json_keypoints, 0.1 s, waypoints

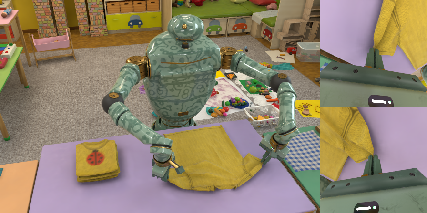R 615 -218 777, -16 12 -98, 74 -65 -20, 3. L 614 236 767, -21 -15 -97, -80 -53 26, 3. Base. Camera 1423 -425 1683, -81 19 -55, 23 97 -1
{"right": {"points": [634.2, -232.5, 894.7, 606.6, -210.9, 779.4, 623.3, -225.6, 774.9]}, "left": {"points": [640.2, 253.8, 882.8, 605.3, 230.3, 769.9, 623.5, 242.4, 764.0]}, "base": [0.0, 0.0, 0.000]}

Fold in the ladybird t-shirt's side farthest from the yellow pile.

{"right": {"points": [653.2, -238.7, 887.9, 619.6, -216.3, 774.5, 635.4, -227.5, 769.4]}, "left": {"points": [639.5, 254.0, 883.1, 605.6, 231.1, 769.9, 621.7, 241.8, 764.7]}, "base": [0.3, 0.0, 0.000]}
